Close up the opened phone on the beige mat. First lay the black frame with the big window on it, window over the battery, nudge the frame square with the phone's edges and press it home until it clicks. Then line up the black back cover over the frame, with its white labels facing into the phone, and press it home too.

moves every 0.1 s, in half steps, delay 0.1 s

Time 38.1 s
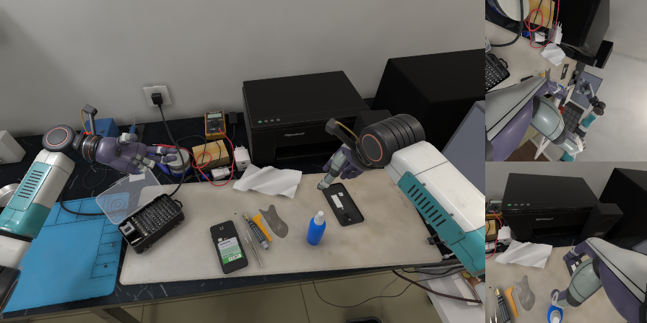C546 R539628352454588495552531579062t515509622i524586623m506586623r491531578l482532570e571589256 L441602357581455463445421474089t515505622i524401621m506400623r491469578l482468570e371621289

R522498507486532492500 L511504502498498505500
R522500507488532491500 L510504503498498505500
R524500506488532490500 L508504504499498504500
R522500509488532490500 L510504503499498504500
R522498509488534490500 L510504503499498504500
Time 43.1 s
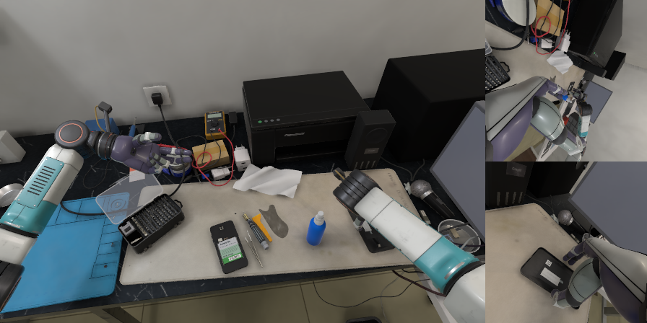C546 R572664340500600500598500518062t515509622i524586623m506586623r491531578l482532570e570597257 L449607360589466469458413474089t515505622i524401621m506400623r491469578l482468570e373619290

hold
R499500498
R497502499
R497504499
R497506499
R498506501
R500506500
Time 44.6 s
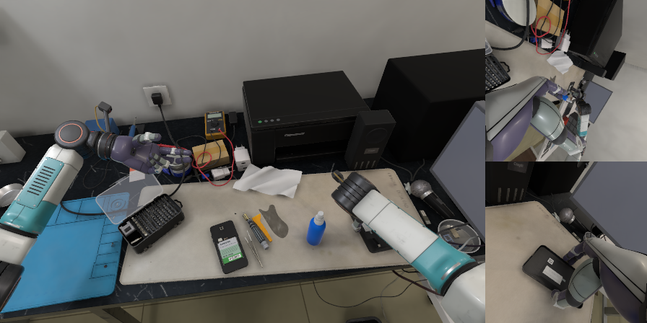C546 R571665340500600500598500518062t515509622i524586623m506586623r491531578l482532570e570597258 L449607360589466469458413474089t515505622i524401621m506400623r491469578l482468570e373619290

Rm500496500l501499496
R500502500t500507500i500496501m500496500r500499496l501499496
Rt500508500i500496501m500496500r500499496l501500497
Rt500509499i500495500r500499496l501500497
Rt501510499m500496500r500499496l501500497
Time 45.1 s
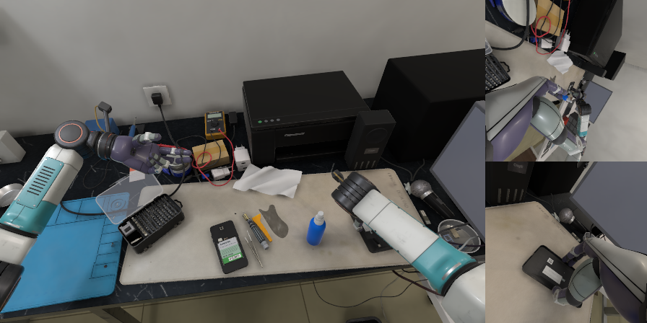C546 R571665340500600500598500518052t515515622i524581624m506582623r492530573l483531564e570597258 L449607360589466469458413474089t515505622i524401621m506400623r491469578l482468570e373619290

Rt501511498i499497499m500496499r500499496l501500497
Rt501512498i499496500m500495499r500499496l501500497
R502500499r500499496l501500497 L502500499
R502496499r500500496l501500497 L504498499
R500486500 L506498498
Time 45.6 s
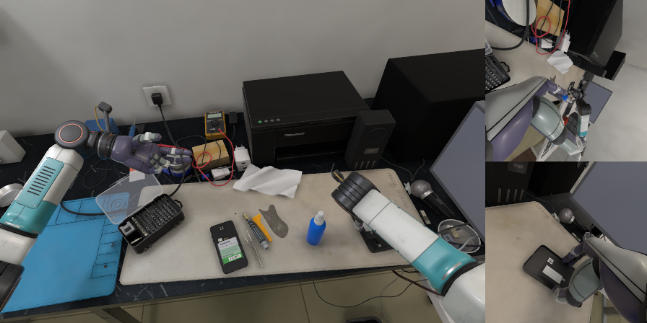C546 R571665340500600500598500518051t515516622i523580623m506583623r492528567l483531559e570597258 L449607360589466469458413474089t515505622i524401621m506400623r491469578l482468570e373619290

R496474499501502504500 L506498498
R493458498501502508500r500500497l500500499 L507496495
R491442499502500510500 L509496495
R487426500505502515500 L509496495
R483416500505502519500 L509496497
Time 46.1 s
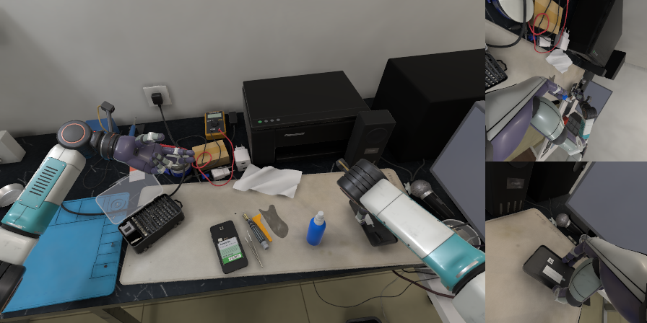C546 R569654340494600502598506518051t515516622i523580623m506583623r492528565l483531557e571595256 L451606360589466469458413474089t515505622i524401621m506400623r491469578l482468570e373619290

R478412499506502521500 L511494496
R474412499506502523500 L515492495
R466416500507502525500 L516492492
R456424501507502525500 L516494492
R442438500506502528500 L517494494e499496503
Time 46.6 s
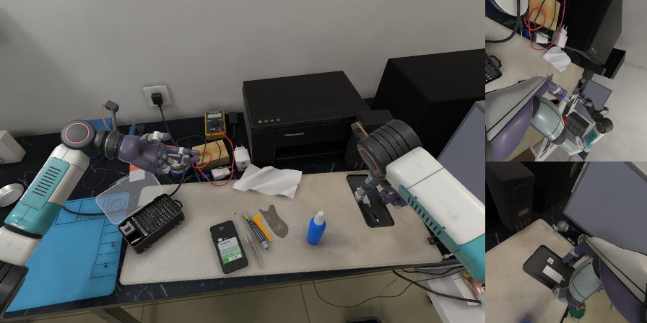C546 R559630340471595509595528516051t515516622i523580623m506583623r492528564l483531557e573589253 L455605358589466469458413474089t515505622i524401621m506400623r491469578l482468570e374620290

R432448499506502528500 L519492493
R422458501508502529500 L518490491
R415464501508502529500 L520492491
R413466500508502529500e497492510 L521492492
R413466500508502529500 L521492492
